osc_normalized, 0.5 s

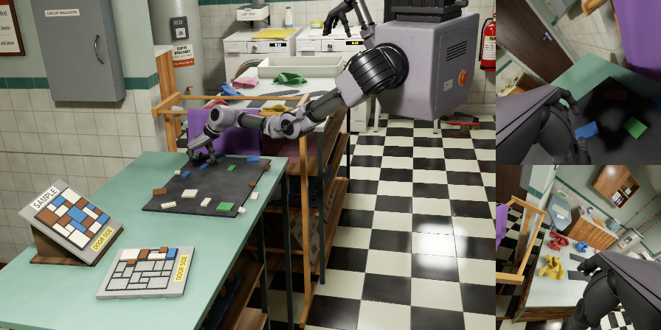R 611 -426 402, 0 0 -100, 100 0 0, 96, tips 15 -12 123, 26 105 124, 5 106 125, -16 106 122, -40 102 103. L 733 271 29, 0 0 -100, -89 -46 -1, 24, tips 15 -20 109, 23 -73 110, 5 -44 74, -11 -40 66, -27 -37 59. Base. Camera -705 1423 783, 66 -64 -39, -72 -70 -7

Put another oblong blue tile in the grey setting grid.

[0.000, 0.000, 0.000, 0.000, 0.000, 0.000, -1.00, 0.000, 0.000, 0.000, 0.000, 0.000, 0.000, 0.000, 0.000, 0.000, 0.000, 0.000, 0.000, 0.000, 0.000, 0.000, -0.001, 0.013, -0.120, 0.000, 0.000, -0.014, 0.72, 0.000, -0.032, -0.001, -0.009, 0.060, 0.000, 0.000, 0.000, 0.000, 0.000, 0.000, 0.000, 0.000, 0.000, 0.000, 0.000, 0.000, 0.000]
